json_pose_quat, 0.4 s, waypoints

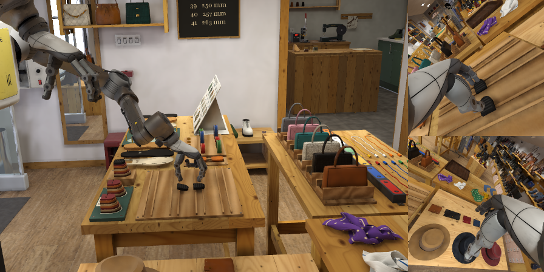R 528 -239 1337, 0 0 -100, 100 0 0, 104, tips 9 -10 133, 25 112 135, 7 113 135, -11 113 131. L 658 291 919, -1 0 -100, -96 -27 1, 53, tips 13 -16 134, 26 -85 135, 7 -86 135, -11 -43 71. Base. Camera 1045 -1108 1521, -22 93 -29, 97 22 -3
{"right": {"position": [0.528, -0.239, 1.337], "rotation": [0.001, -0.707, -0.707, 0.001], "gripper": 0.104, "thumb": [0.009, -0.010, 0.133], "index": [0.025, 0.112, 0.135], "middle": [0.007, 0.113, 0.135], "ring": [-0.011, 0.113, 0.131]}, "left": {"position": [0.658, 0.291, 0.919], "rotation": [0.004, 0.797, -0.603, -0.003], "gripper": 0.053, "thumb": [0.013, -0.016, 0.134], "index": [0.026, -0.085, 0.135], "middle": [0.007, -0.086, 0.135], "ring": [-0.011, -0.043, 0.071]}, "base": [0.000, 0.000, 0.000]}

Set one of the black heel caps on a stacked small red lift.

{"left": {"position": [0.692, 0.303, 0.908], "rotation": [0.000, 0.798, -0.603, 0.000], "thumb": [0.013, -0.017, 0.134]}}
